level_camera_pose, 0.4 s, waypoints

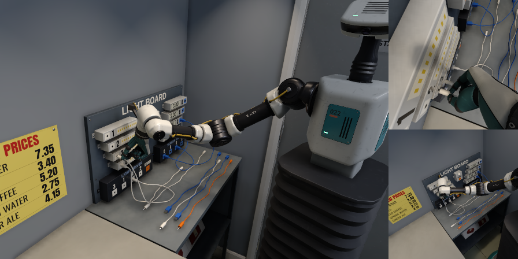R -245 501 892, -67 70 -24, 36 59 72, 0, tips 15 39 123, 16 55 125, 6 44 70, -10 40 62, -21 40 56. Base. Camera 701, 2 38 93, 100 -6 0
R439625473433570476536559572000t500500500i500500500m500500500r500500500l500500500 B500500500

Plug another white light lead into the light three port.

R436624474433570477536559573000t503517494i504480492m500500495r500501496l500501497
